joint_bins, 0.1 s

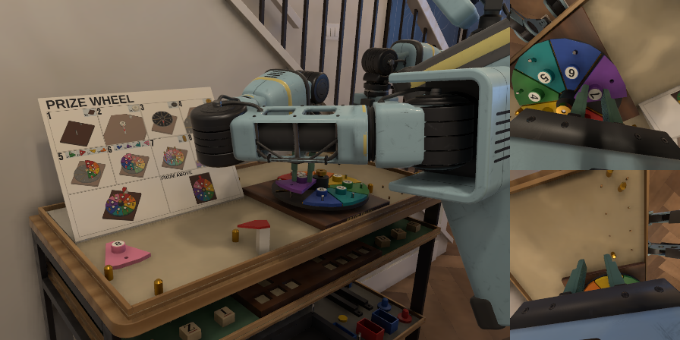R joints 132 38 -91 114 -79 92 -14, 450 -141 140, 0 0 -100, -100 0 0, 33. L joints 112 39 -77 119 88 -100 -145, 432 145 91, 1 0 -100, 71 71 1, 24. Torso joints 367. Base. Camera -234 851 408, 73 -61 -30, -64 -77 2

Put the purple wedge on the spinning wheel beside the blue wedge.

128 128 128 128 128 128 128 77 126 128 127 128 126 129 128 31 128 128 128 128
